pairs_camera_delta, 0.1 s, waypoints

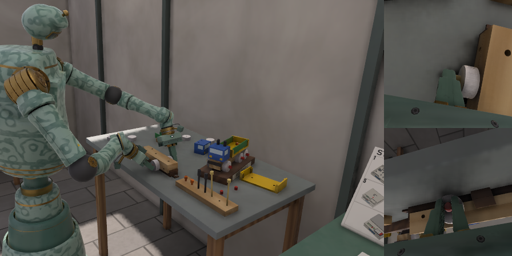R -190 174 1485, 53 55 64, -61 -27 74, 13. L -84 148 1565, 24 97 -3, -78 17 -59, 0. Base. Camera 658, 4 -95 -31

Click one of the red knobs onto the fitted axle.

R: position x=+4 y=-1 z=+2 rotation rx=+0.3 ry=+0.3 rz=-0.5 grip=-13 | L: position x=-4 y=+2 z=-4 rotation rx=-0.6 ry=+0.3 rz=+0.7 | base forward=+0 left=+0 turn_left=+0.0
